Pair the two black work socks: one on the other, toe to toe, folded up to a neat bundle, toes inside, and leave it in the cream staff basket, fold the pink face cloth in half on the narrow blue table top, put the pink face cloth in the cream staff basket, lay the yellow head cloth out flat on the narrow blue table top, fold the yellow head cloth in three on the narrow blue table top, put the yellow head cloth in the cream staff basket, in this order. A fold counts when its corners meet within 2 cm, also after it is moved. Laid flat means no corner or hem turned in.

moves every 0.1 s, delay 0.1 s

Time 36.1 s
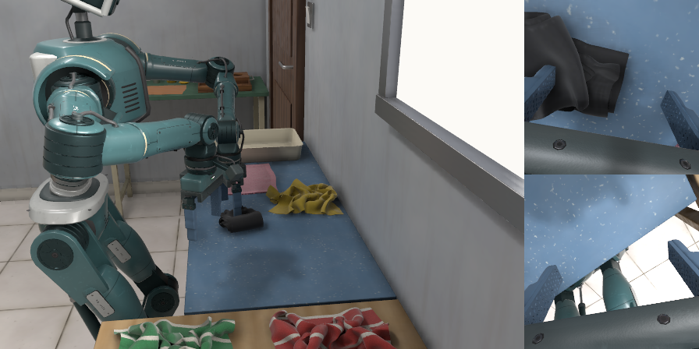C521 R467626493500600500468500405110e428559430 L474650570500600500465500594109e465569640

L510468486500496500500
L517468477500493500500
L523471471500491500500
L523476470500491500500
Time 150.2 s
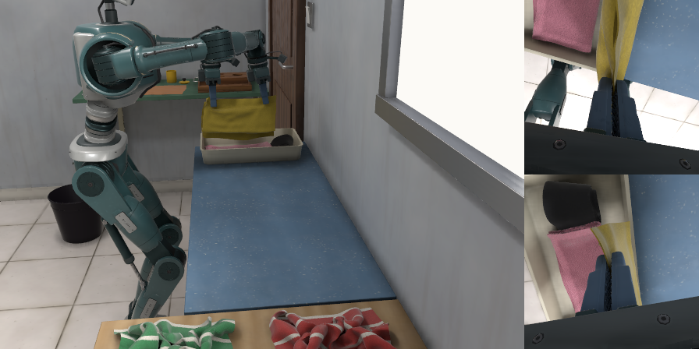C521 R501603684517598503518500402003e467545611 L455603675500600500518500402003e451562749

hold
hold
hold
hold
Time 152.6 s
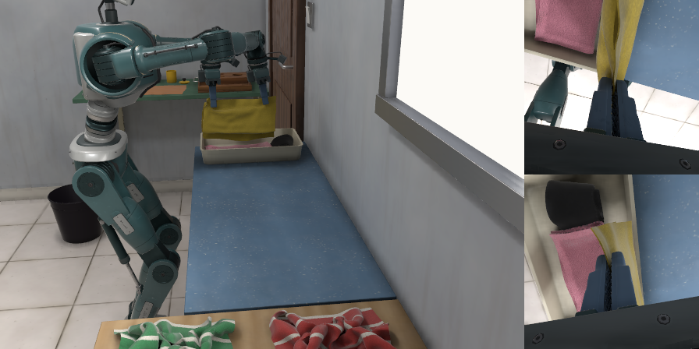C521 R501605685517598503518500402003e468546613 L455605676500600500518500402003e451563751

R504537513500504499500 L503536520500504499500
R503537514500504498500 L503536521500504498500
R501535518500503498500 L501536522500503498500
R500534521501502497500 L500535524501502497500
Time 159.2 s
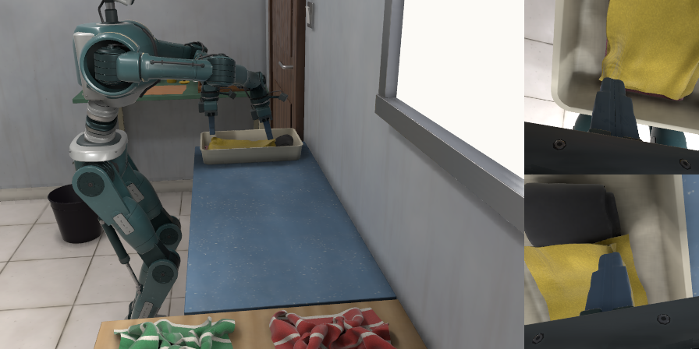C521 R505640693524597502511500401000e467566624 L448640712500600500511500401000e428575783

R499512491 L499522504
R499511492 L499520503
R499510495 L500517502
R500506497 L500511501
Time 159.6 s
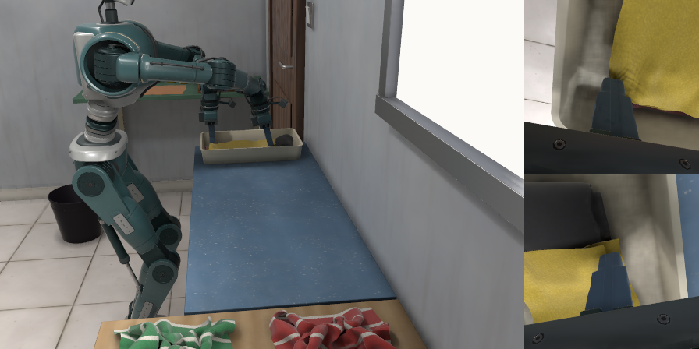C521 R505645690524597502511500401000e467568622 L448649714500600500511500401000e425579784

R500502499 L500503501
R500496500 L499491500
R500490500500500500510 L499479500500500500510
R500481501500500500506 L500468499500500500506e504483502
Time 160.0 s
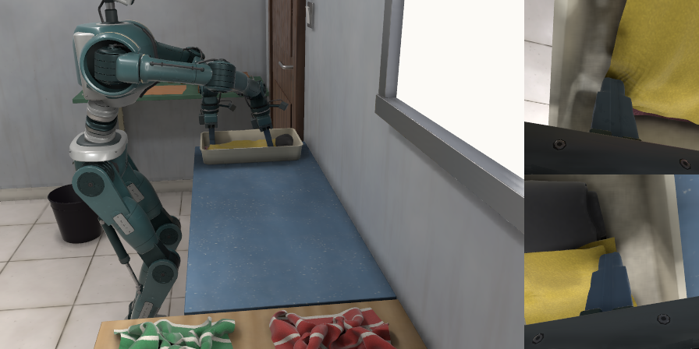C521 R505646690524597502511500401000e467569622 L448651715500600500511500401000e425580784

R500473502500500501530 L502461497500500501527
R501466507500500504500 L503460491500500504500
R501462512499500507540 L505462484499500507540
R502463519499501511540 L507468477499500511540
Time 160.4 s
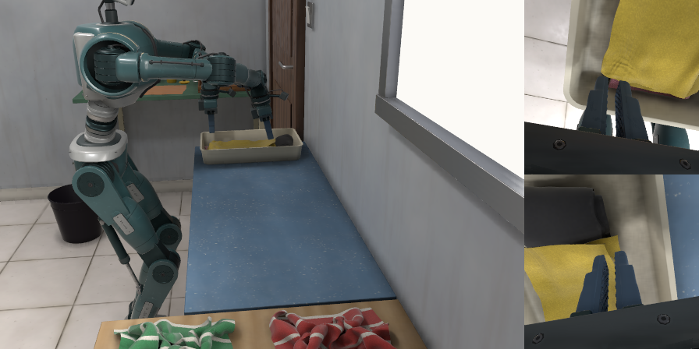C521 R505635691522598503511500401013e468563621 L448636713498600500511500401014e427573785

R502467523499501513540 L509473471499500513540
R502473522499500512540 L509477469499500514540
R501479519499500510540 L508481473499501512540
R500488511499500506540 L505489484499501507540
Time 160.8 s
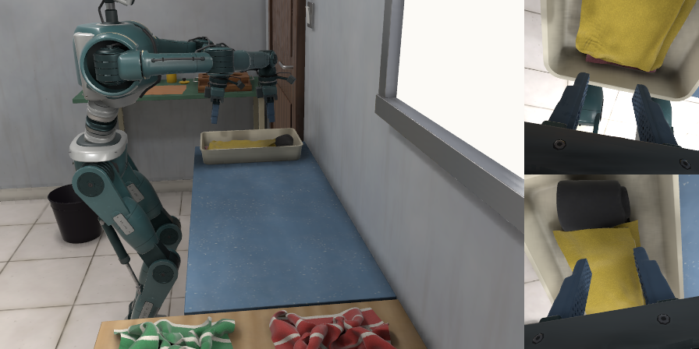C521 R506621699505600501510500401049e466559634 L452624702481598498510500401050e438569774

R500496504500500502540 L502496494499500503540
R501500500500500500540 L500500499500499501540
R500501500500500500534 L500501500500500500533
R500501500
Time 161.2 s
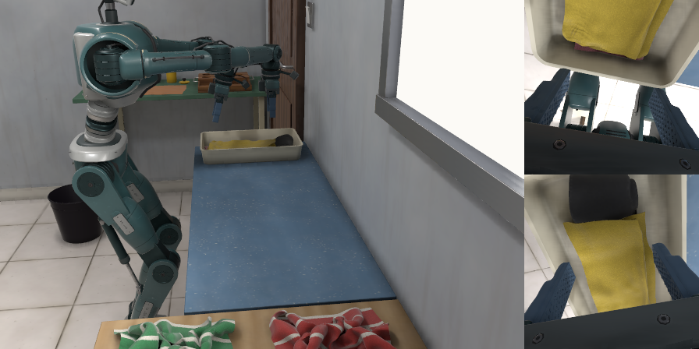C521 R506618702500600500510500401085e464559640 L453621698474596498510500401086e441569770

hold
hold
R497509495500500496481
R494517490501500493462
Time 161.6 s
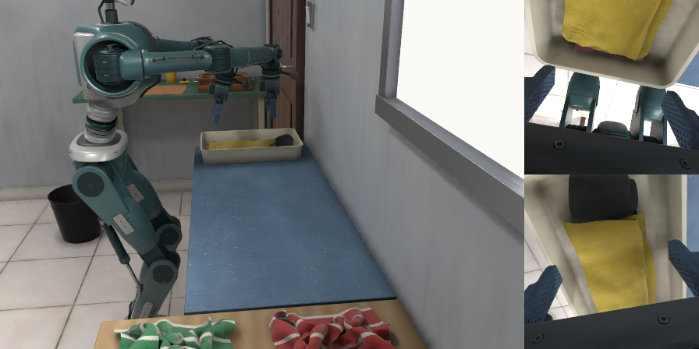C521 R506618702500600500510500401110e464559640 L453621698474597498510500400110e441569770

R493522486501500492500
R493522486501500492460
R493522488501500491466
R493522488501500491460
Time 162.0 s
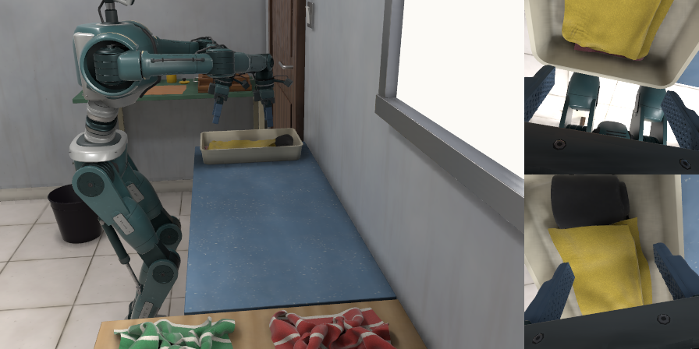C521 R503626697511599501510500401078e467560629 L453621698474597498510500400110e441569770

R492521488500499492467
R491520489501499493500
R493514494501499494500
hold
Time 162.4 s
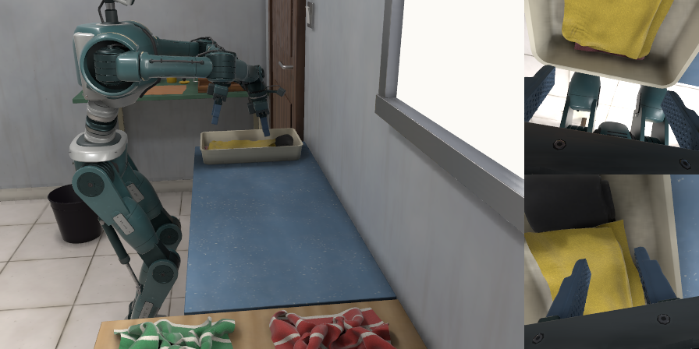C521 R501635692520598502510500401042e468563622 L453621698475597498509500400110e441569770

hold
hold
R506508500500500500492
R512517500
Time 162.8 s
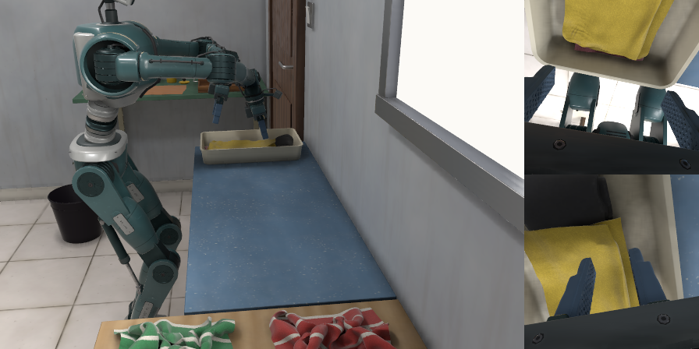C521 R500636691524597503511500401036e468563620 L453621698474597498510500400110e441569770

R512522501
R508521501
R503513502
R501505504500500499492
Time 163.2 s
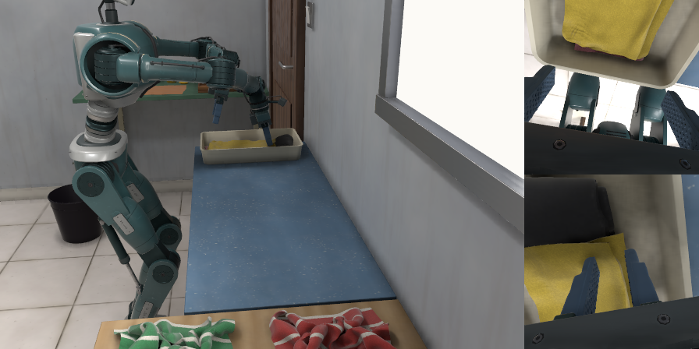C521 R505644692524597503511500401028e467568623 L453621698474597498510500400110e441569770

R500500505
R500500504500500500493
R500500504
R499499505500500500494
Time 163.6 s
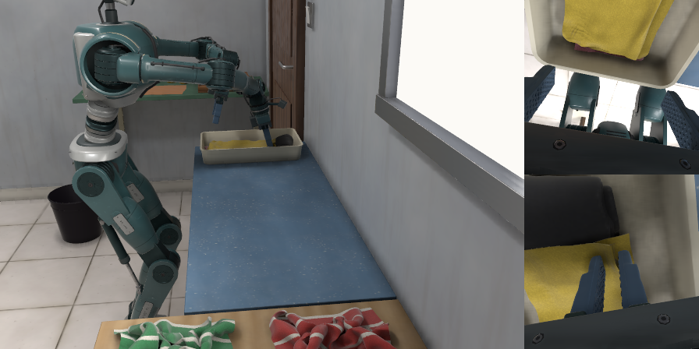C521 R505645693524597503511500401013e467569625 L453621698474597498510500400110e441569770

R499499504500500500487
hold
hold
hold
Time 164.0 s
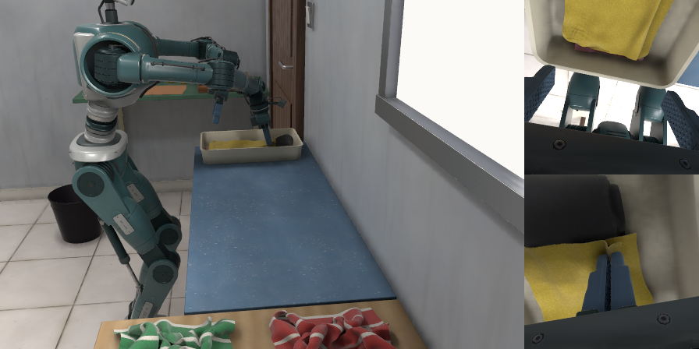C521 R504645695524597503511500401002e467569627 L453621698474597498510500400110e441569770

hold
R500492499501500500500
R500484498502499500500
R501483494506498501500
R500489490510498501500
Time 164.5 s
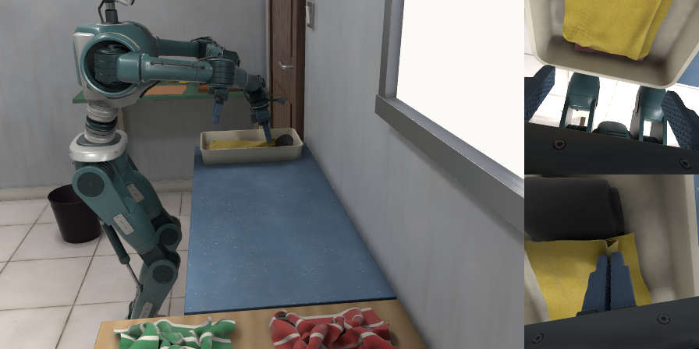C521 R504641694524597505512502401002e467567625 L453621698474597498510500400110e441569770

R500499489512497501500
R499508491512497501500
R499515494510497501500
R500516497507498501500
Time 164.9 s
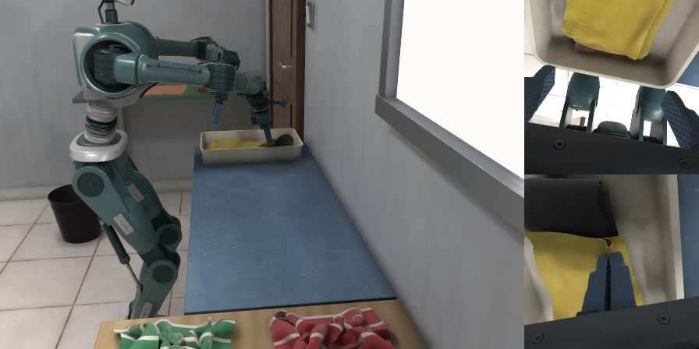C521 R504642690522595522515519403002e468568612 L453621698474597498510500400110e441569770

R500511499504499501500
hold
hold
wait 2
R498495502
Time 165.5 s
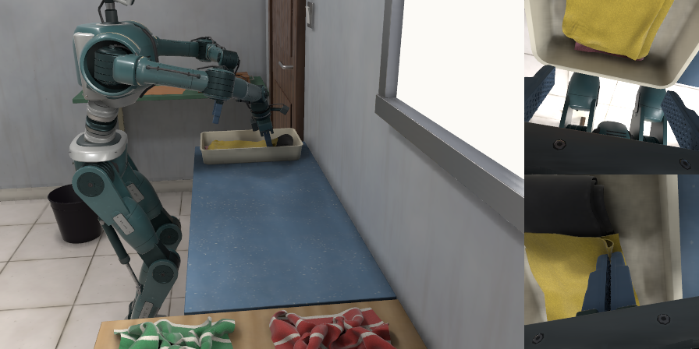C521 R504645690520594527516524404002e467571608 L453621698474597498510500400110e441569770

R495491503
R492492503
R491496502
R495502501
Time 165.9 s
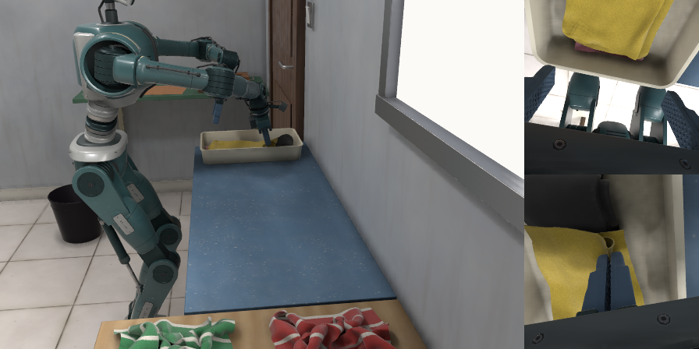C521 R503643691521594527516524404002e467570608 L453621698474597498510500400110e441569770

R501507500
R504509500
R504507500
R502504500
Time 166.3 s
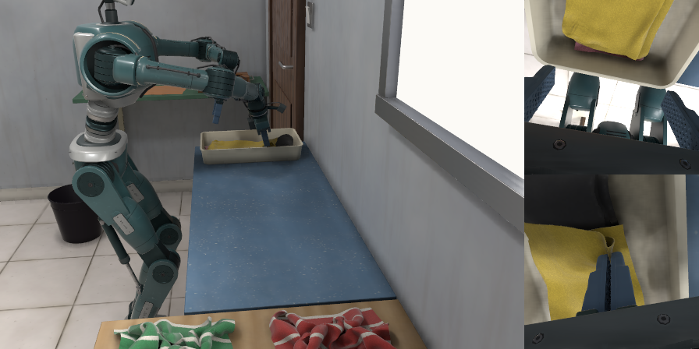C521 R502645691520594527516524404002e467571608 L453621698474597498510500400110e441569770

hold
hold
hold
hold
L499510495500500497481
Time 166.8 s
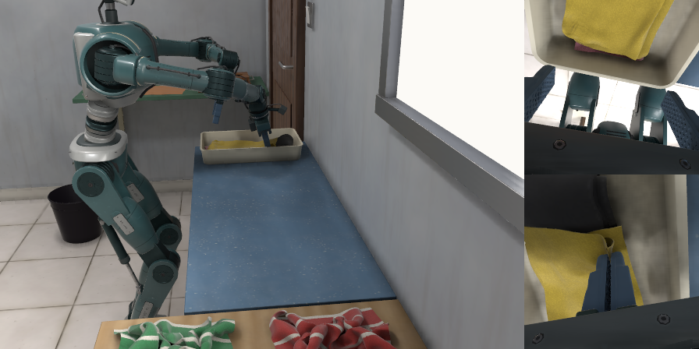C521 R503646691520594527516524404002e467572609 L453621698474597498510500400110e441569770

R501500500 L498519490501500493462
R502500499 L496524487501500492500e503508493
R502499499 L497524487500499492460e503507492
L497525487500499492462
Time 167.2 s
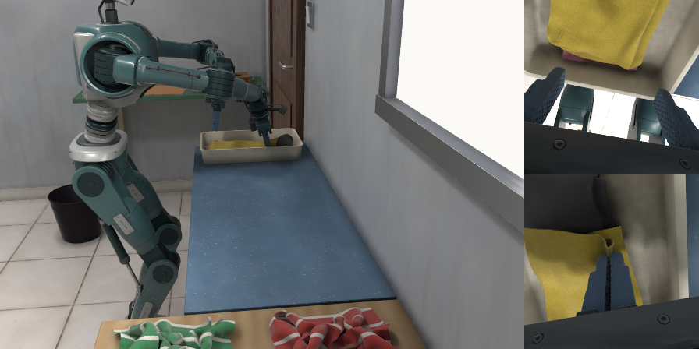C521 R503646690520594527516524404002e467572609 L452629694483598499510500401087e442571768

R502499500 L497524487501500492460
R502499499 L497523487501500492463
L497521489500500493500
R501500499 L498513494500500496500
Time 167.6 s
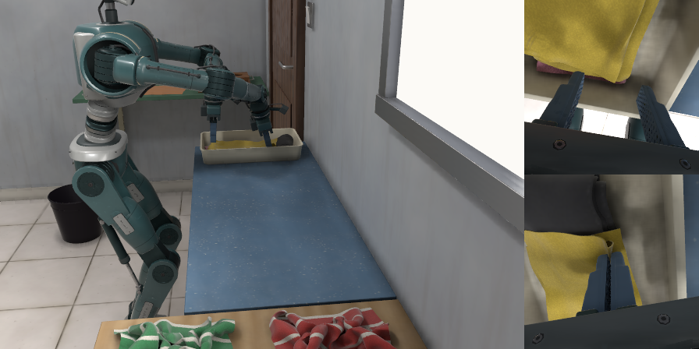C521 R504645690520594527516524404002e467571609 L451639688494600500511500401051e443576763

L499505498
L501500499
hold
hold
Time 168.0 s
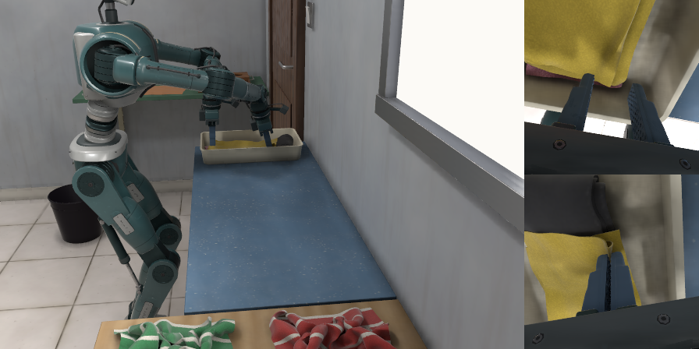C521 R504645690520594527516524404002e467571609 L451641687496600500511500401036e444578762

hold
hold
R499500500
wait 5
L505505501500500498492
L510511502
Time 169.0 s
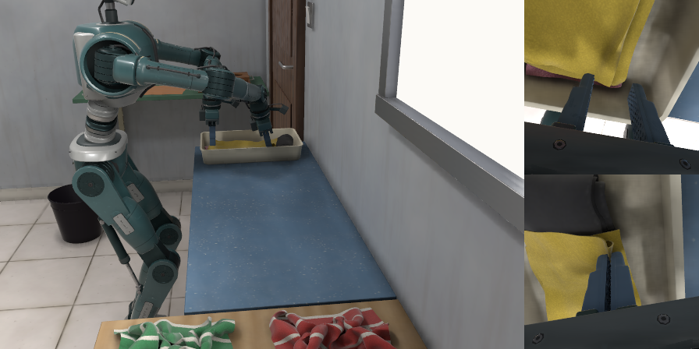C521 R504645690520594527516524404002e467571608 L451641687496600500511500401036e444578762

L511516503501500498500
L509517502501500498500
L506516500500500498500
L504514501
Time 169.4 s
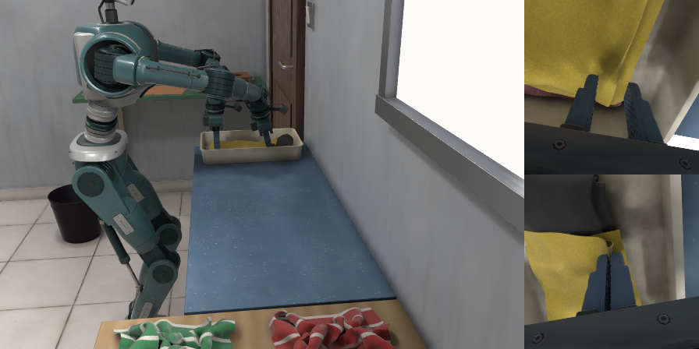C521 R504645690520594527516524404002e467571608 L455647688499600501511501401028e443580761

L501509502
L500503504500500500492
L500500505
L500500505500500500485
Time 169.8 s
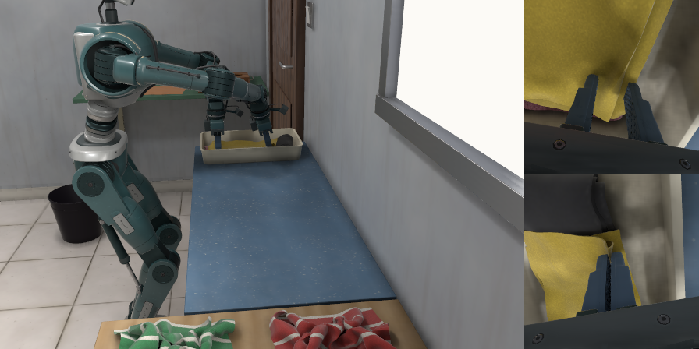C521 R504645690520594527516524404002e467571608 L456650689500600500511500401028e442582762

L499500504
L499500504
hold
L500500502
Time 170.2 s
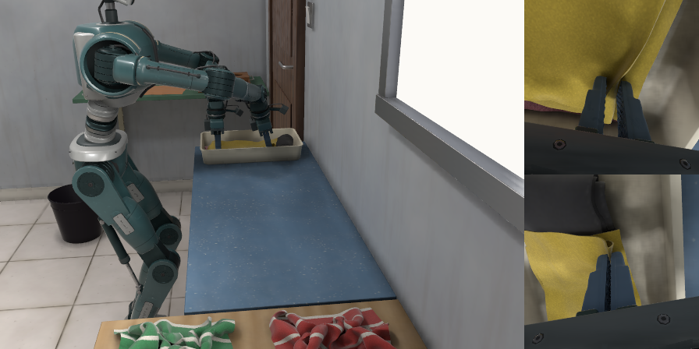C521 R504645690520594527516524404002e467571608 L455650691500600500511500401013e442582763

hold
L500499500500500500494
L500499500500500500494
L500499500500500500495
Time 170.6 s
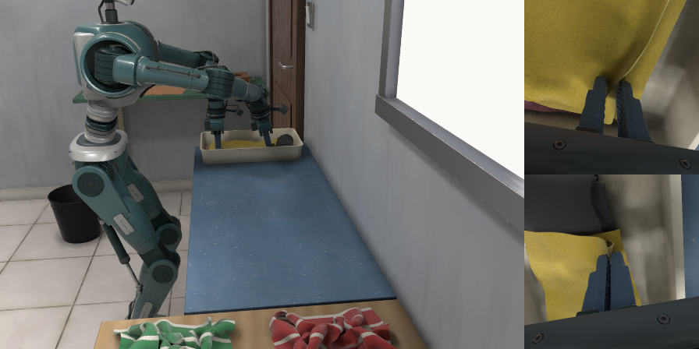C521 R504645690520594527516524404002e467571608 L455650691500600500511500401009e441581764

hold
hold
hold
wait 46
R499495501 L499493499e503492500
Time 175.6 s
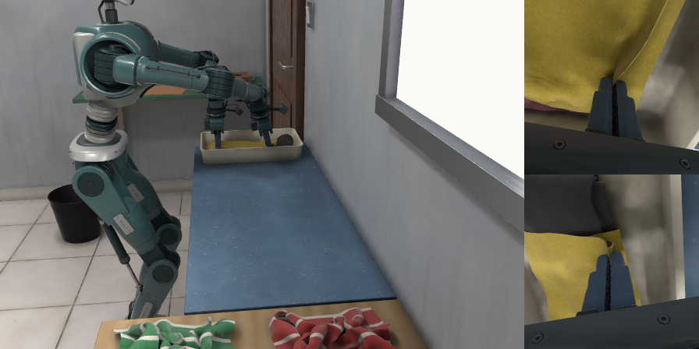C521 R504645690520594527516524404002e467571608 L455650691500600500511500401002e441581764

R498489501 L497486498501500500500e504491498
R497486501 L495484496505500500500e508491490
R496489501 L493487494509500501500
R498498501 L495497493511500501500
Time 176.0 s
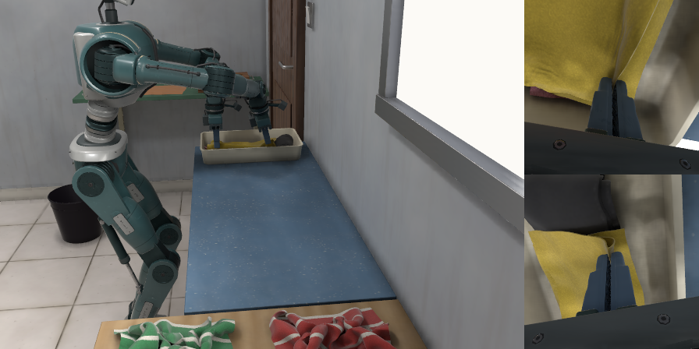C521 R503641691521594527516524404002e467569608 L454645690500600505511505401002e443578762

R500508500 L499507494511500501500
R502514500 L502514498509500501500
R503514499 L503515501507500501500
R502508499 L502510502
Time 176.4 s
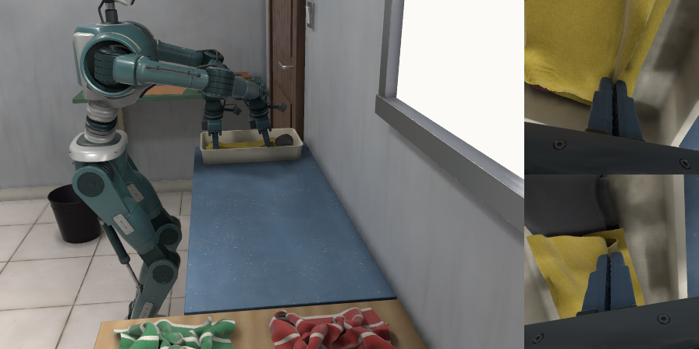C521 R503644691520594527516524404002e467570608 L454648689498598519511519402002e448579752

hold
hold
hold
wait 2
R500500498496501499511 L500499497497500500511
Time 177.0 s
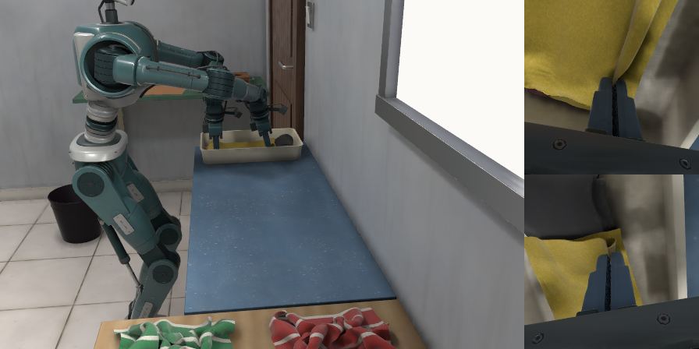C521 R503645690520594527516524404002e467572609 L454650689498598521511521403002e448580750

R501499495492502499522 L500499495493500499522
R501498493489503499500 L501498493490500499500
R501498491488503499500 L501497491489500499500
R501499492488503499500 L501498490490500499500
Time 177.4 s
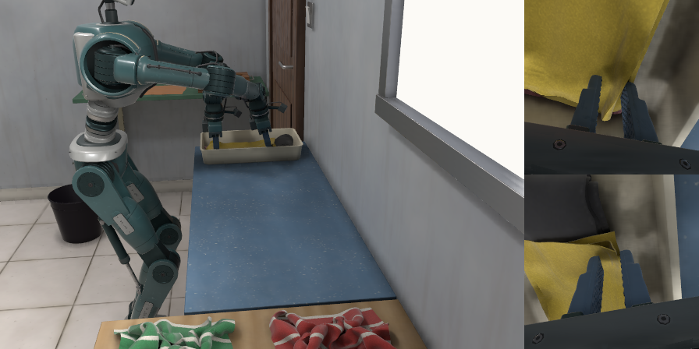C521 R503645689522596517514514402024e468570612 L454649687499599513511513401024e447580754

R501501494490502499500 L501501491491500499500
R500505497494501499500 L501504494
R500509498 L500507497498500500500
R500508499 L500506499
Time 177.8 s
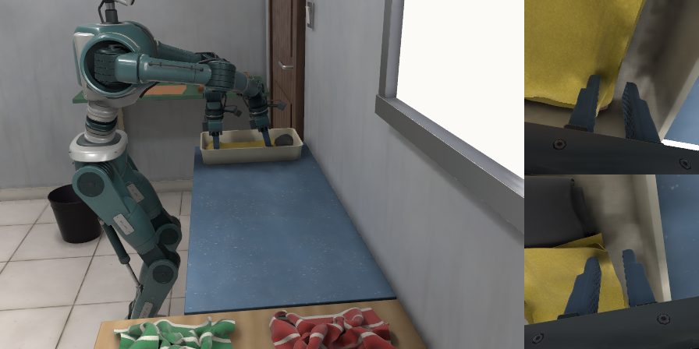C521 R504645686524597503511501401024e468568617 L455649684500600500511500401024e445582757

L500502500
R500494500 L500491500
R500486500500500501503 L500479500500500500503e504486502
R500475500500500501503 L500467500
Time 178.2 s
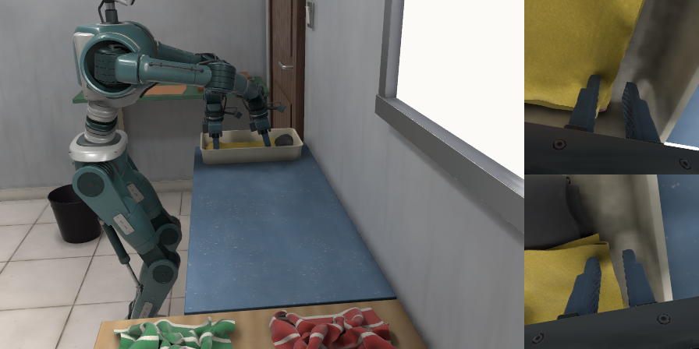C521 R504647686524597503511500401024e468569617 L455650683500600500511500401024e445582757

R500468502500500501519 L500461503500500502522
R501463508499500503500 L499460509500500505500
R503463516499500506540 L498462515499500508540
R504466524499501510536 L498468522499500511540
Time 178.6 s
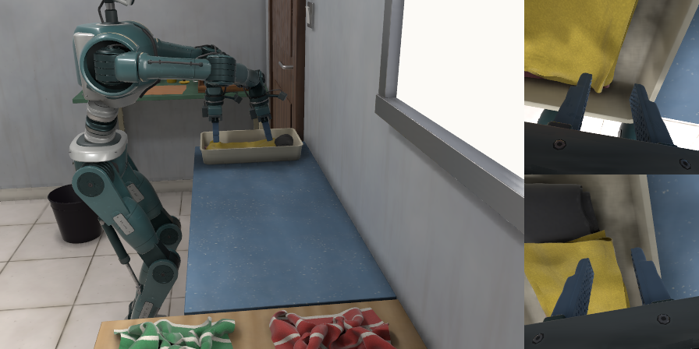C521 R504634687522598503511500401045e468562617 L454635685497600500511500401045e446574759

R505470528499501512540 L498474527499500514540
R505474529499500512540 L498481526499501513540
R503479526499500511538 L499485521499501511538
R501489516499500507500 L499492512500500507500
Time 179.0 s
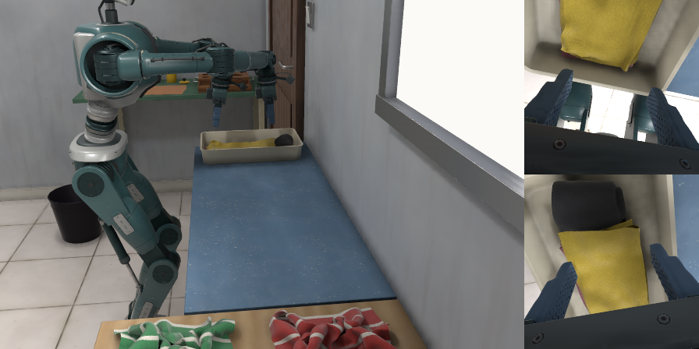C521 R506621698506600501510500401081e466559632 L453623695480598498510500401081e442570768

R501496506
L500500500500500500500
hold
L499502500500500499494
